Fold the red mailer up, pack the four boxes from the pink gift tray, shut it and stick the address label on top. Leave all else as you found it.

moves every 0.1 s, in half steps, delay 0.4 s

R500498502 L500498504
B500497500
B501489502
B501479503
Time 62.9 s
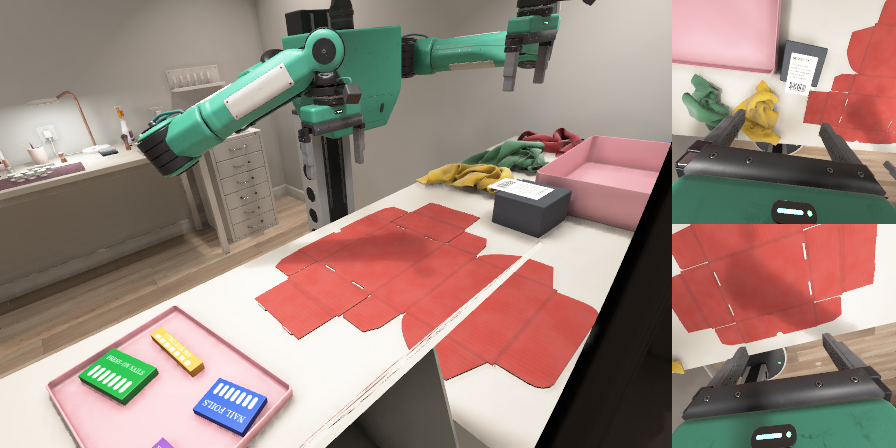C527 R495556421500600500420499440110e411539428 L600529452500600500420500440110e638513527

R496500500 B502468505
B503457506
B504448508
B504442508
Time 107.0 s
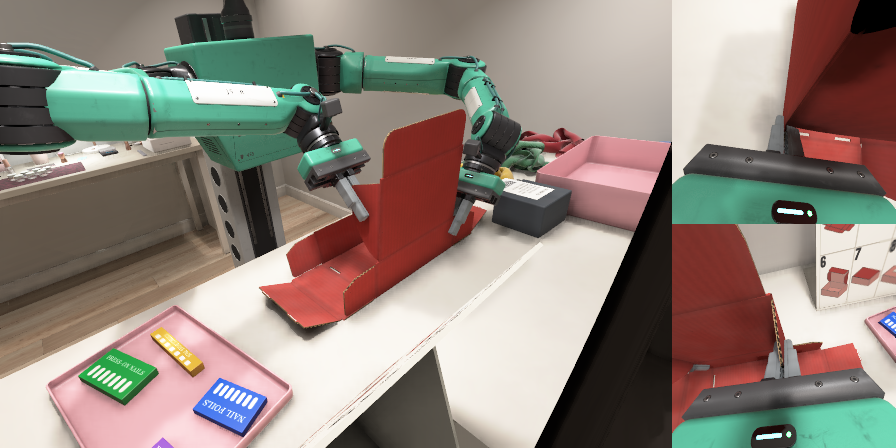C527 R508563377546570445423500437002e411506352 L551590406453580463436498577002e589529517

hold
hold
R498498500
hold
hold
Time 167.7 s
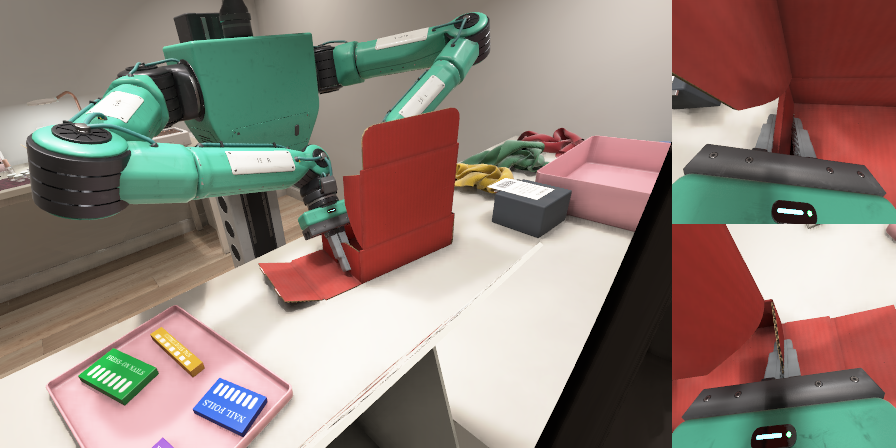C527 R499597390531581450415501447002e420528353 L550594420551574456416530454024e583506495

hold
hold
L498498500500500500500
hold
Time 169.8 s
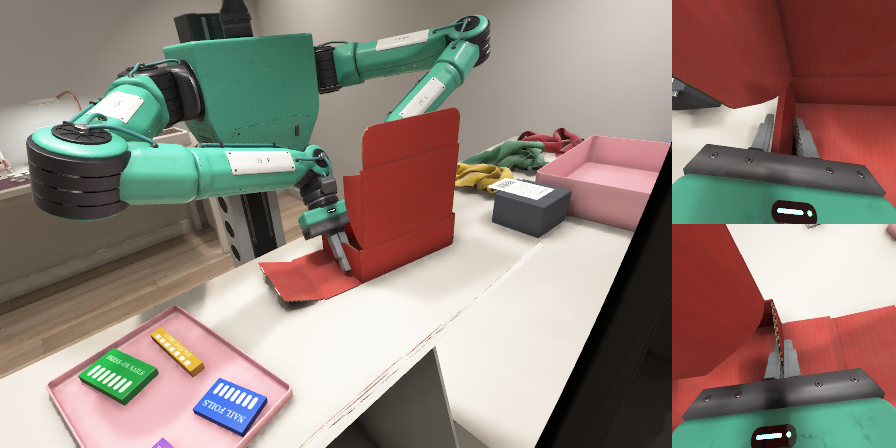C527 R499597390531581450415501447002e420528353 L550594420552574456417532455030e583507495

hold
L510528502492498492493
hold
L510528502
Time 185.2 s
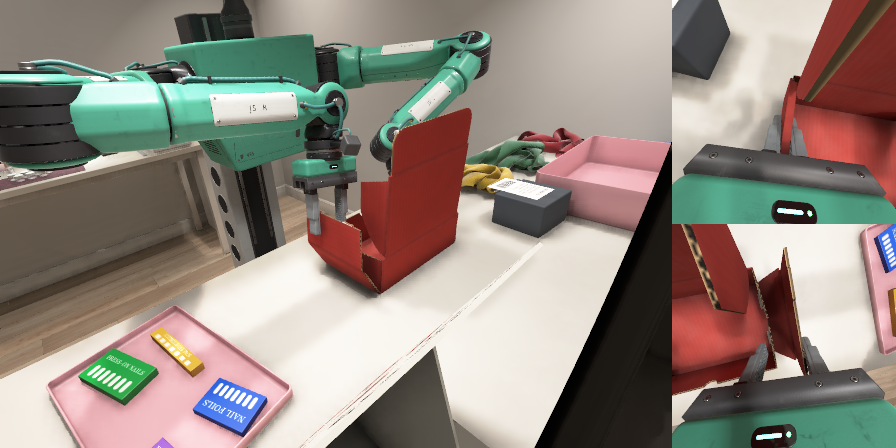C527 R490575392497597478424483437050e417511352 L549594419542577453425500434009e587515505

R483444483517496479500
R473464473523494469500
R462484448528492457500
R451496428528488447500
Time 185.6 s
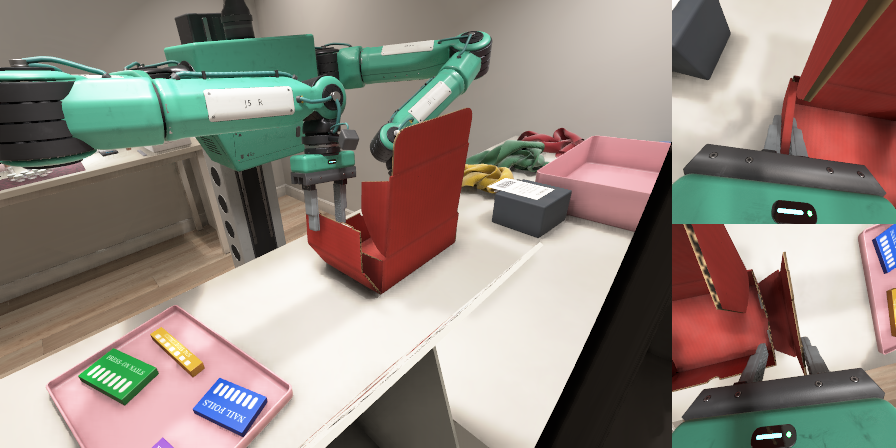C527 R490570391501598481424489436050e411509351 L549594419542577453425500433009e587515505

R450506416522488447500
R456516412514490455500e344532547
R468542412506492462500e386528545
R481568421500492466500e426528535
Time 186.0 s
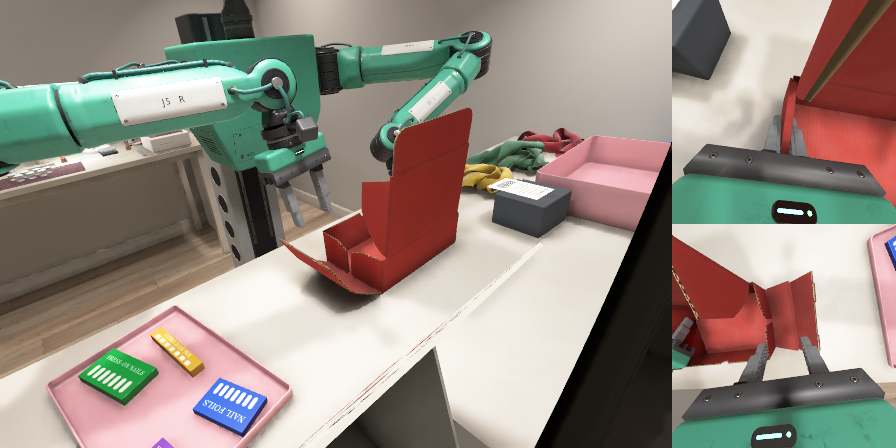C527 R483565381530595500430523432050e378516352 L549594419543577453425500433009e587515505

R508582452495492472500
R539580488495494476500
R557568523501494482500
R560552543505494488500
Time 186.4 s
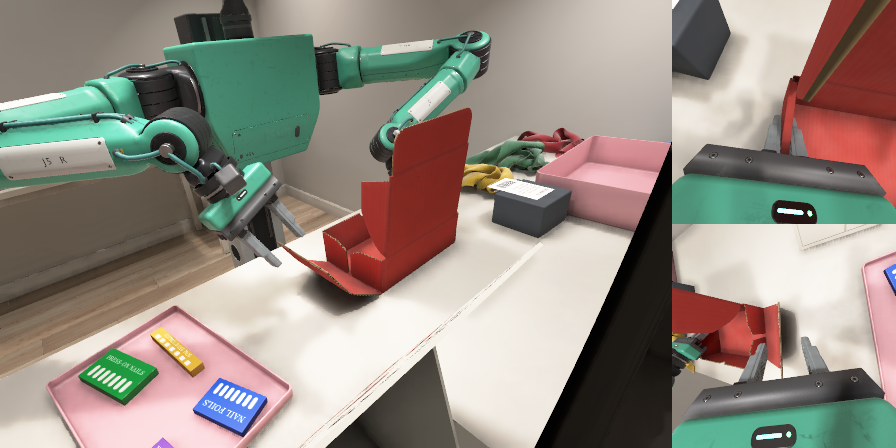C527 R476573363557582509445546430050e352522361 L549594419543577453425500433009e587515505

R564518555509494488500
R566486557511494488500e553514480
R562462555508494490500e553500480
R556452551504496494500e551496482
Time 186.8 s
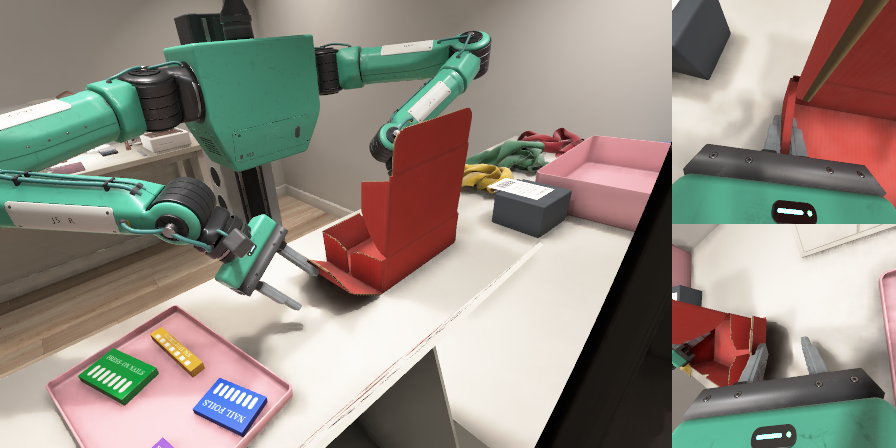C527 R485587364567573512455553428050e357530359 L549594419543577453425501433009e587515505

R550454544502498496500
R546464542
R538488542502498498500
R530508545
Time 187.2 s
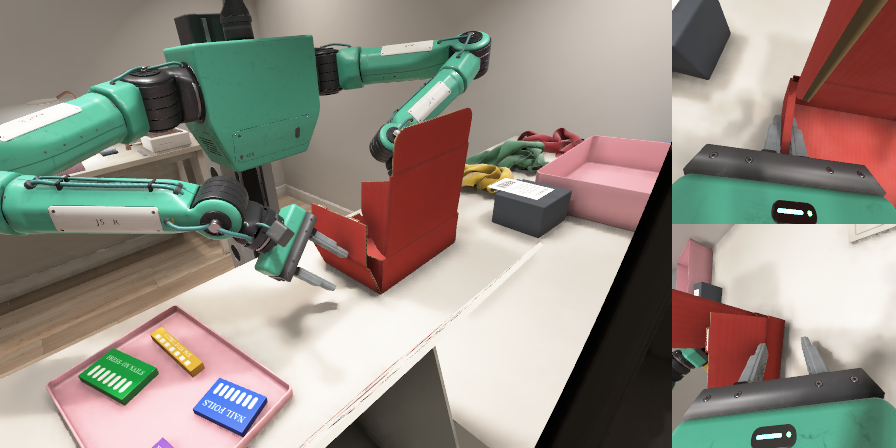C527 R497582375571568518462560430049e367531356 L549594419542577453425500433009e587515505

R520522545498502504500
R508526540489506512500
R505524528475516529500
R505520512460528546500e615480483
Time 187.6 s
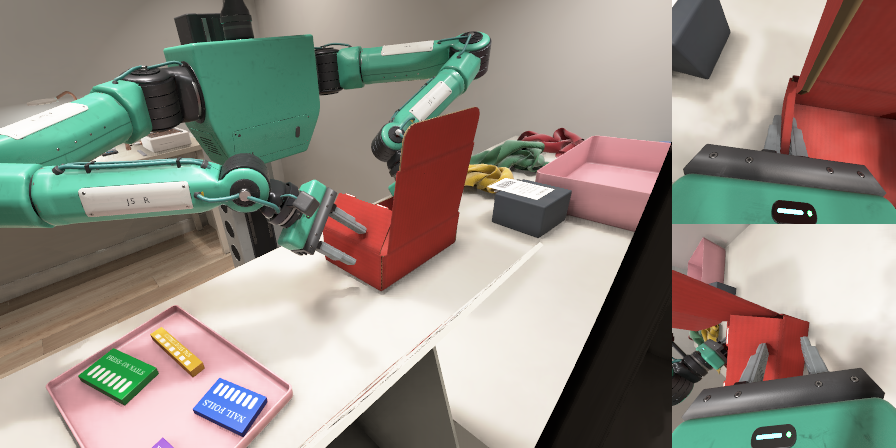C527 R505578382572567520463561430049e375532354 L549594420542577452425500434009e587515506

R508522500456532550500
R506532494458530548500
R496540490466524539500
R489540485475518527500
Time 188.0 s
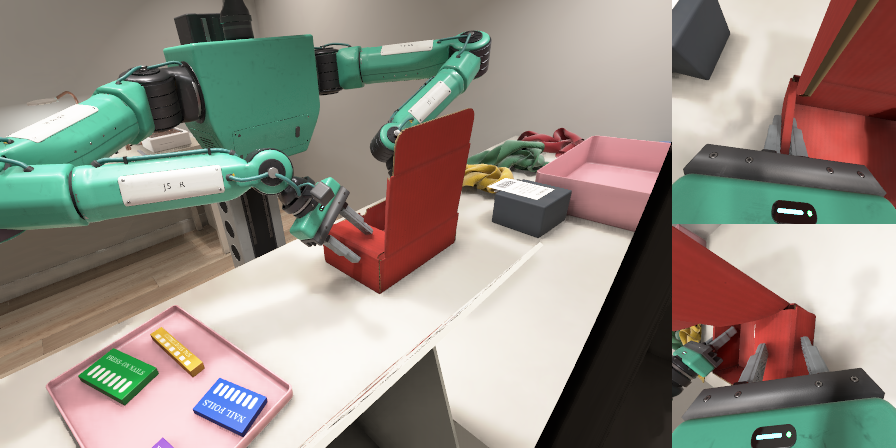C527 R506583388559581501445541427050e389532351 L549594420542577453425500434009e587515505

R483530483475512515500
R485518483470506505500
R491506488462502496500e530500505
R494500490458498494500e538494508
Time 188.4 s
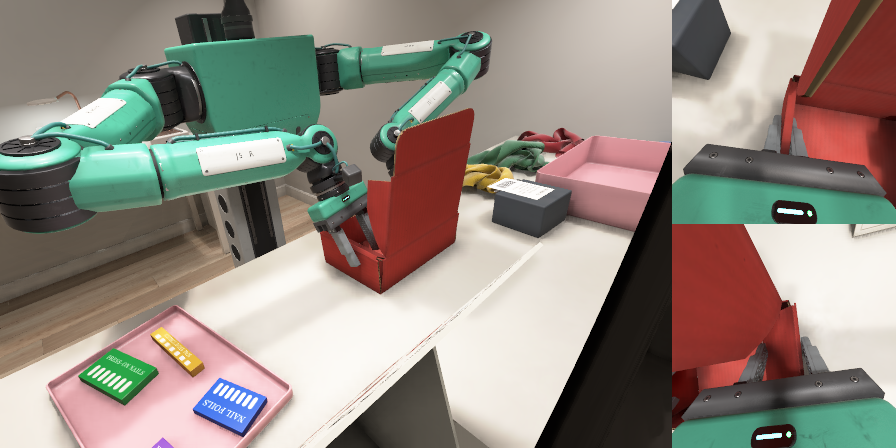C527 R506590386534590472427506432050e411530352 L549594420542577453425500434009e587515505

R498502494462496502500e546498510
R496510494471498513500
R492516494479500519500
R492516494481502521500
